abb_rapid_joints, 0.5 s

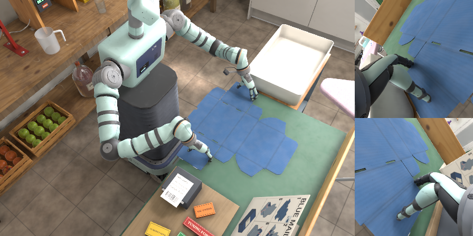R joints 54 58 -37 111 79 -94 70, 543 -213 17, -9 -3 -100, 98 20 -9, 81, tips 13 -10 103, 18 90 104, 3 90 105. L joints 43 34 -13 110 75 -119 62, 543 205 18, -8 3 -100, -97 22 9, 81, tips 13 10 103, 18 -89 104, 3 -91 105. Torso joints 190. Base. Camera 880 -728 1175, -38 44 -82, 81 58 -6
T_ROB_R: MoveAbsJ [53.6,58.0,-37.3,110.6,79.2,-94.0,70.1], vmax, fine, tool0;
T_ROB_R: g_MoveTo 80.6;
T_ROB_R: Set_thumb [12.7,-10.4,103.3];
T_ROB_R: Set_index [17.8,89.7,104.0];
T_ROB_R: Set_middle [3.4,89.7,105.4];
T_ROB_L: MoveAbsJ [42.8,34.5,-12.9,109.8,74.9,-118.9,62.5], vmax, fine, tool0;
T_ROB_L: g_MoveTo 80.6;
T_ROB_L: Set_thumb [12.7,10.3,103.3];
T_ROB_L: Set_index [17.8,-89.4,104.1];
T_ROB_L: Set_middle [3.4,-90.7,104.8];
Set_torso [189.7];
Set_base [0.0,0.0,0.0];

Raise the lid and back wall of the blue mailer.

T_ROB_R: MoveAbsJ [55.4,59.0,-37.1,110.7,82.2,-95.7,70.8], vmax, fine, tool0;
T_ROB_R: Set_thumb [12.6,-10.3,103.3];
T_ROB_R: Set_index [17.8,89.0,104.3];
T_ROB_R: Set_middle [3.4,88.3,105.7];
T_ROB_L: MoveAbsJ [44.9,35.1,-12.8,109.4,77.7,-121.1,64.4], vmax, fine, tool0;
T_ROB_L: Set_index [17.8,-89.0,104.3];
T_ROB_L: Set_middle [4.2,-88.4,105.6];
Set_base [0.0,0.1,0.0];
